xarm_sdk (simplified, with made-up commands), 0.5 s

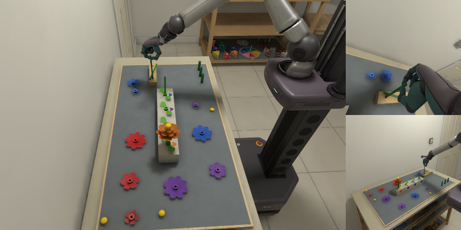R 681 -215 164, 7 -3 -100, 90 -42 8, 0, tips 18 35 106, 19 53 108, 6 45 63, -10 43 56, -22 42 51. Base. Camera 646 812 819, -6 -69 -72, -100 6 2
arm.set_servo_cartesian([680.5, -215.3, 163.8, 175.5, -0.1, 64.8])
arm.set_gripper_position(0)
arm.move_thumb(17.6, 34.7, 106.1)
arm.move_index(19.3, 53.2, 107.7)
arm.move_middle(6.4, 44.8, 63.3)
arm.move_ring(-9.8, 43.2, 56.4)
arm.move_little(-22.0, 42.0, 51.1)
base.move(0.0, 0.0, 0.0)

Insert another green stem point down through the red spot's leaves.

arm.set_servo_cartesian([679.3, -209.4, 214.0, 175.6, -0.1, 64.8])
arm.move_thumb(17.8, 38.4, 104.3)
arm.move_index(20.0, 49.2, 105.5)
arm.move_middle(6.4, 44.9, 63.2)
arm.move_ring(-9.9, 43.3, 56.3)
arm.move_little(-21.5, 41.5, 51.5)
base.move(-0.1, 0.1, 0.0)
